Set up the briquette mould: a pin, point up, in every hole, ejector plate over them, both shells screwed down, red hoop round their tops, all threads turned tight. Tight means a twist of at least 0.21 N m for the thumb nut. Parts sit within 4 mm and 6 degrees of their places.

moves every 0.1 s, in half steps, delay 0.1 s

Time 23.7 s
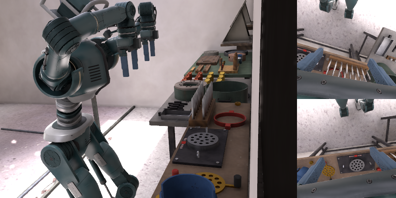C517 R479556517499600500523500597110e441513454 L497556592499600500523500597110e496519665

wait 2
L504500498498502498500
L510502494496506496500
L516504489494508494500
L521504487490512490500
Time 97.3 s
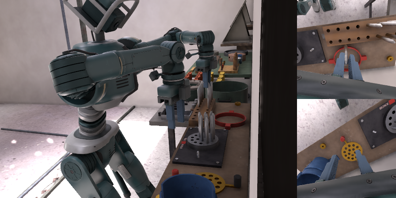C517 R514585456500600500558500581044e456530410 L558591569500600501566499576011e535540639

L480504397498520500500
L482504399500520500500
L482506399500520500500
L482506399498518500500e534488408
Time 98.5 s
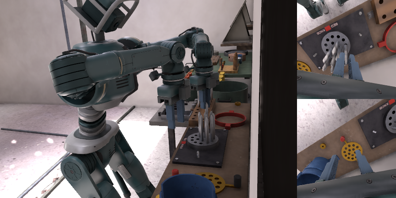C517 R514585456500600500558500581044e456530410 L547595519500600501583500556011e551538594

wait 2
L500502500
L498506500
L498510500
L500510500
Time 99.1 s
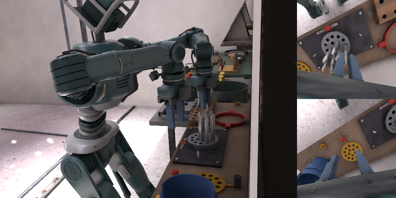C517 R514585456500600500558500581044e456530410 L547596519500600500583500556011e551538594

L500510500
L500510500
L500510500
L500512500
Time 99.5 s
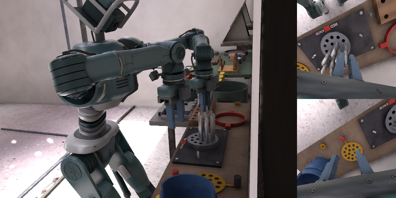C517 R514585456500600500559500581044e456530410 L547598519500600500583500556011e551540594

L500512500
L500510500
L500508500
L500506500
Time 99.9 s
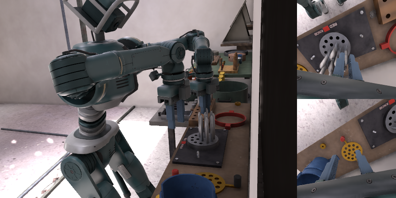C517 R514585456500600500559500581044e456530410 L547601519500600500583500556011e552541594

L500506500500500500510
L500502500500500500504
L500500500
hold
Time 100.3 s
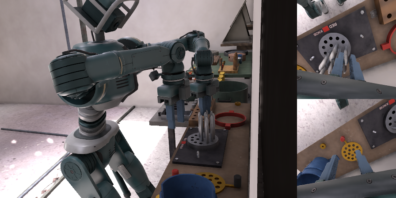C517 R514585456500600500558500581044e456530410 L547602519500600500583500556015e552542594

hold
hold
L500486500
L500470500
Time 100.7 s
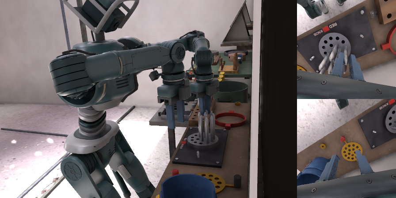C517 R514585456500600500558500581044e456530410 L547602519500600501583500556015e552541594

L500454500
L500446506500500500511e494468506
L504458536500496500500
L505476572502492500500
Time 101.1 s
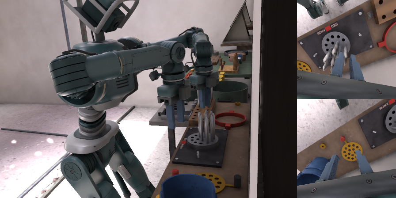C517 R514585456500600500558500581044e456530410 L547593520500600500583500556019e551537594

L506492592500488500500
L506498596500486500500
L506500598502486500500
L506502598502486500500e464504596
